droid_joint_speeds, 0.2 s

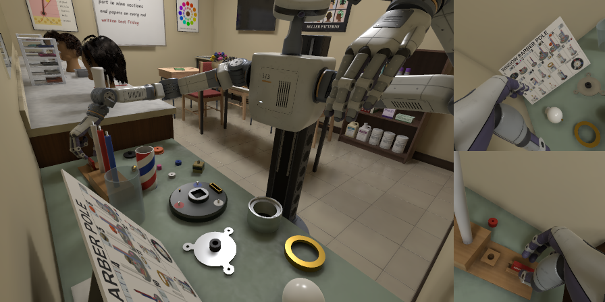R joints 58 56 -52 70 76 -54 14, 679 -416 65, 2 26 -96, 100 -6 1, 19, tips 15 30 125, 24 64 125, 6 64 125, -10 40 66, -22 39 60. L joints 109 68 -70 99 90 -91 20, 520 360 383, 0 0 -100, -98 20 0, 96, tips 15 12 123, 21 -106 124, 4 -106 125, -13 -107 122, -28 -104 102. Torso joints 573. Base. Camera 932 446 470, -69 -58 -44, -66 75 5

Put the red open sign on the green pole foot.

[-0.11, -0.05, 0.00, -0.08, 0.00, 0.13, -0.06, 0.79, 0.000, 0.000, 0.000, 0.000, 0.000, 0.000, 0.000, 0.000, 0.000, 0.000, 0.000, 0.000, 0.000, 0.000, 0.000, 0.00, 0.00, 0.00, 0.00, 0.00, 0.00, 0.00, 0.00, 0.000, 0.000, 0.000, 0.000, 0.000, 0.000, 0.000, 0.000, 0.000, 0.000, 0.000, 0.000, 0.000, 0.000, 0.000, 0.000, 0.000, 0.000, 0.00]
